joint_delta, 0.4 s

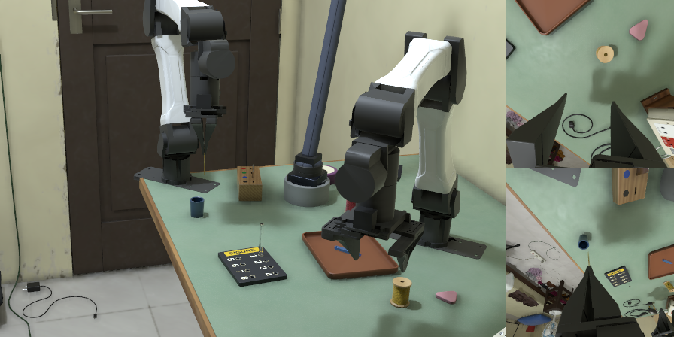R joints 50 -21 117 70 95 20, 184 -152 140, 22 13 -97, -50 87 0, 0. L joints 1 23 79 77 91 -1, 395 298 110, 2 2 -100, 3 100 2, 75. Camera 1442 607 668, -83 -43 -36, -47 88 3

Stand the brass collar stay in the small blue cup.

R444508545444484443499
